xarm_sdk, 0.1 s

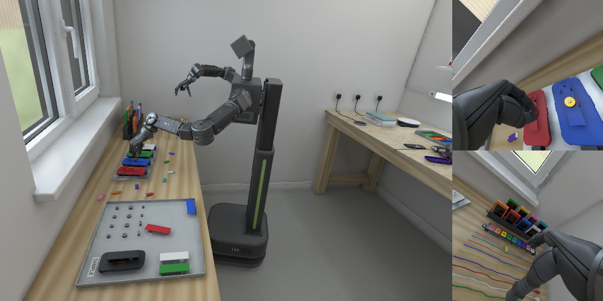R 481 -266 1083, 0 -1 -100, 100 0 0, 81, tips 13 -11 103, 20 90 104, 5 89 105, -8 34 55, -18 33 50. L 569 375 907, 0 1 -100, -83 -56 0, 1, tips 13 -31 105, 20 -44 105, 6 -46 105, -8 -35 50, -18 -34 45. Base. Camera 60 1562 1525, 4 -91 -42, -99 -8 8
right.set_servo_cartesian([481.1, -266.1, 1082.6, -179.9, 0.4, 90.2])
right.set_gripper_position(850)
right.move_thumb(12.7, -10.7, 103.2)
right.move_index(20.0, 89.6, 103.9)
right.move_middle(5.1, 89.1, 105.0)
right.move_ring(-8.0, 34.2, 55.2)
right.move_little(-18.0, 32.9, 50.2)
left.set_servo_cartesian([569.0, 375.5, 907.5, 180.0, 0.4, -55.8])
left.set_gripper_position(16)
left.move_thumb(13.5, -31.0, 104.6)
left.move_index(19.5, -44.5, 104.9)
left.move_middle(5.7, -45.6, 105.5)
left.move_ring(-8.3, -35.4, 50.1)
left.move_little(-18.0, -33.9, 45.2)
base.move(0.0, 0.0, 0.0)

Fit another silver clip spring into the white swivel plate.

right.set_servo_cartesian([481.1, -266.3, 1082.4, -179.9, 0.4, 90.2])
right.set_gripper_position(845)
right.move_thumb(12.7, -10.8, 103.3)
right.move_middle(5.0, 89.3, 104.9)
right.move_ring(-8.0, 34.4, 54.5)
right.move_little(-17.9, 32.9, 49.6)
left.set_servo_cartesian([604.2, 297.9, 907.8, 179.9, 0.4, -62.7])
left.set_gripper_position(0)
left.move_thumb(12.5, -36.7, 102.4)
left.move_index(19.7, -43.0, 104.9)
left.move_middle(5.2, -40.8, 103.6)
left.move_ring(-8.3, -35.0, 50.2)
left.move_little(-17.8, -33.9, 45.2)
base.move(0.1, -0.1, 0.0)
